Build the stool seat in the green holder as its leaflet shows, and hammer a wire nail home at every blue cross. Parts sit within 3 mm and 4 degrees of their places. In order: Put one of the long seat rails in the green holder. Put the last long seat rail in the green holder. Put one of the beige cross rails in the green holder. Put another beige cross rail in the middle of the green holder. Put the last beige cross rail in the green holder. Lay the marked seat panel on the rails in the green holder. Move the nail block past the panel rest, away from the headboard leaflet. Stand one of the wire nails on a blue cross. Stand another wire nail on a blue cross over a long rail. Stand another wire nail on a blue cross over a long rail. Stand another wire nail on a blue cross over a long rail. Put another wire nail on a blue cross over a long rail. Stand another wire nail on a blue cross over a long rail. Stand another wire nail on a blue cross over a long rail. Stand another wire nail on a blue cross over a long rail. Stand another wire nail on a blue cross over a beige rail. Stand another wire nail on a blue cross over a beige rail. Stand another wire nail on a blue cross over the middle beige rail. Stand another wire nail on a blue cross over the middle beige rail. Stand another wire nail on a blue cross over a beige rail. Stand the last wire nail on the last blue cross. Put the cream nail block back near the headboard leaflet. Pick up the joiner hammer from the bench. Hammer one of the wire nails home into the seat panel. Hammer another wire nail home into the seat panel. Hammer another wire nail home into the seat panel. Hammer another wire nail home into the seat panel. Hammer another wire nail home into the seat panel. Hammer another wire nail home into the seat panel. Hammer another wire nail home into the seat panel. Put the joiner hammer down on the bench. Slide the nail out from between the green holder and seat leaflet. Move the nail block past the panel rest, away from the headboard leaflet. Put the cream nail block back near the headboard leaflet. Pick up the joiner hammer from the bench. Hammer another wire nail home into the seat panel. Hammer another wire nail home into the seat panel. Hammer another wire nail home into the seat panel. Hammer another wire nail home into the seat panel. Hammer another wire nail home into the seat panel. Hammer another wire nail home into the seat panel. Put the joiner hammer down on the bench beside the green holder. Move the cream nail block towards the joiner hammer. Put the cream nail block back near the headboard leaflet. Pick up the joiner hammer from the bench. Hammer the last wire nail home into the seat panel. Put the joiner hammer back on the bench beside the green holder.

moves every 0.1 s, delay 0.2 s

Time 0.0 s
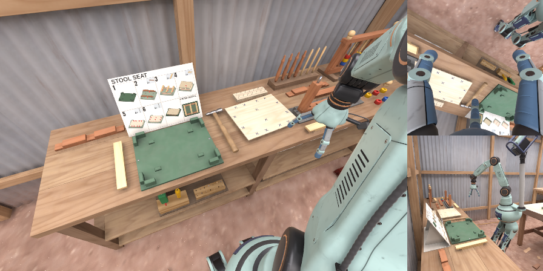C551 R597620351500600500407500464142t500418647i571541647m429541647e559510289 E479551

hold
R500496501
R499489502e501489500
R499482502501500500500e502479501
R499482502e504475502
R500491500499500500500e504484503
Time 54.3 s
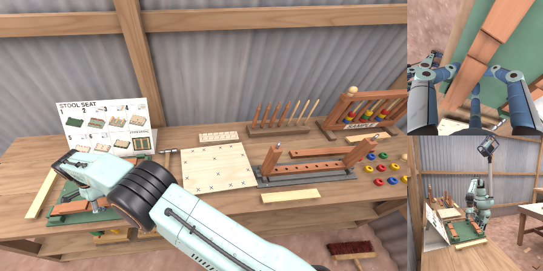C548 R400674322501600499490501600039t500462646i519512644m481512643e472579287 E495548

R500500499500501501500
R500502498501502501500
R500504497501503501500
R500505497501502501500
R500505499
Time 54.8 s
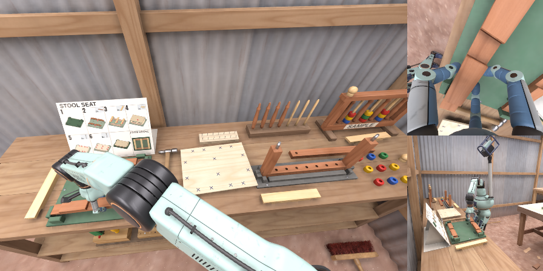C548 R400674322500600499492501600039t500462646i519512644m481512643e472578287 E495548

R500505500
R500505500
R500505500
R500505500
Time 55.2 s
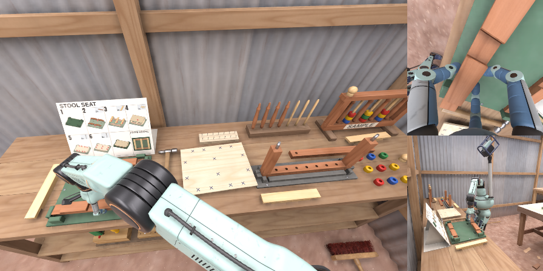C548 R400677321499600500493500600039t500462646i519512644m481512643e472578287 E495548

R500505500
R500505500
R500506500
R500500500
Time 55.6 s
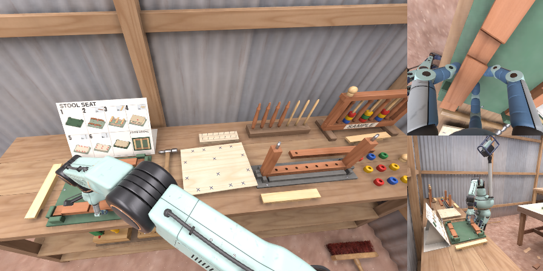C548 R400679321499600500493500600039t500462646i519512644m481512644e472579287 E495548

hold
hold
hold
hold
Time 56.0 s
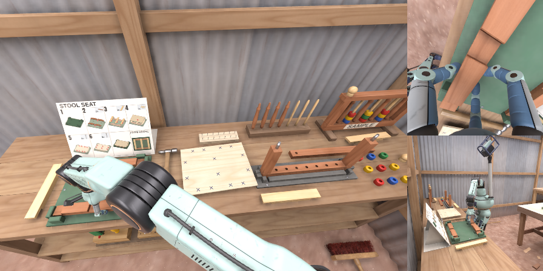C548 R400679321499600500493500600039t500462645i519512644m481512643e472579287 E495548

hold
R500503500
R500506500
R500506500
R500506500
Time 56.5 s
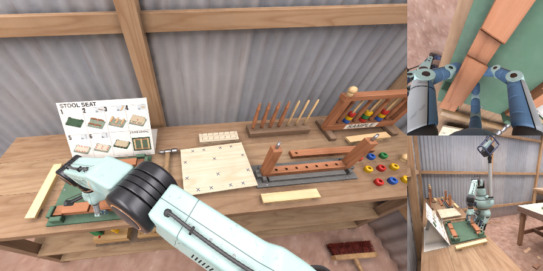C548 R400679321499600500493500600039t500463645i519512644m481512643e471579287 E495548

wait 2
R499505500500500501500
R498503500501498504500
R498502500501497506500
R498502500501498505500
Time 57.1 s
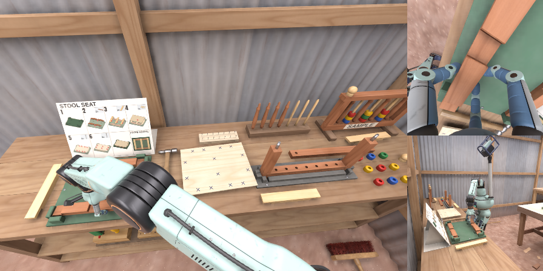C548 R400679321498600500493500600039t500463645i519512644m481512643e471579287 E495548

R498503500501499504500
R497506500
R497508500
R499500500500500500500
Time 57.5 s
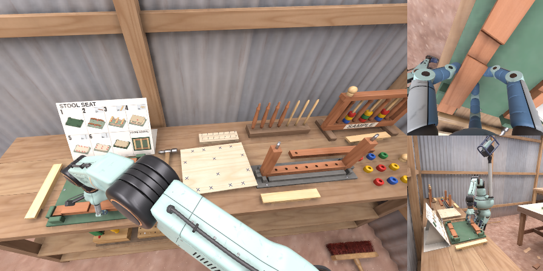C548 R400679321492600500490499600039t500462645i518512644m480512643e473575288 E495548

R498500500
hold
hold
hold
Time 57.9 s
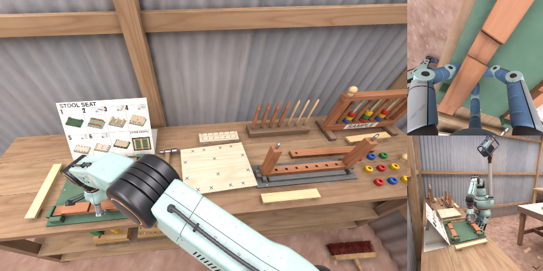C548 R400679321492600500490499600039t500462645i518512644m480512643e473575288 E495548

hold
R497503499501500501500
R497506499
hold
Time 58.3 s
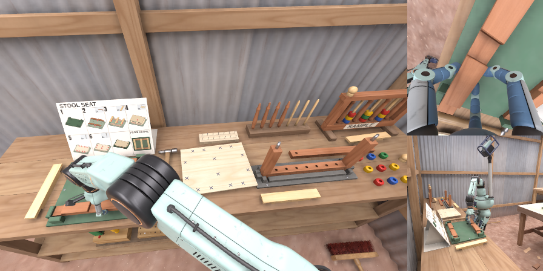C548 R400679321492600500490499600039t500462645i518512644m480512644e473575288 E495548

hold
hold
R497499498499500502500
R495498499498499504500
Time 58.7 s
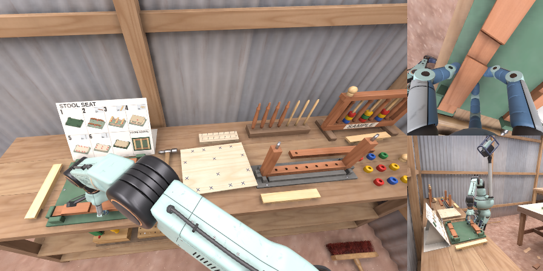C548 R400681322491600501490498599039t500462645i518512644m480512644e473575287 E495548

R495499499498499504500
R495501498i503484496m501486496
R494503498499500502500
R494505498
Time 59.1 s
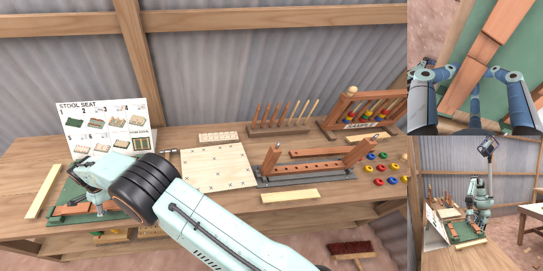C548 R399681322488599499488499599039t500462645i517513644m479512644e473574288 E495548

R499499500500500500500
hold
hold
hold
